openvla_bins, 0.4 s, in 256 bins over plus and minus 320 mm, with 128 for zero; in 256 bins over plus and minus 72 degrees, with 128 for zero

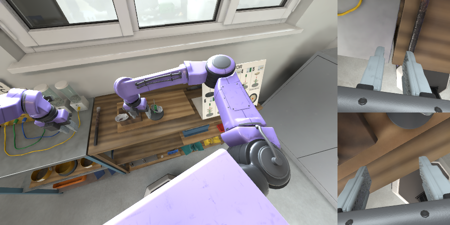R -144 15 599, 7 51 86, 100 0 -8, 72. L -470 80 541, -3 55 83, 96 -22 18, 29. Camera 621, 0 -59 -81

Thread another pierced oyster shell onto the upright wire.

109 129 126 134 154 160 194 128 128 128 128 128 128 78
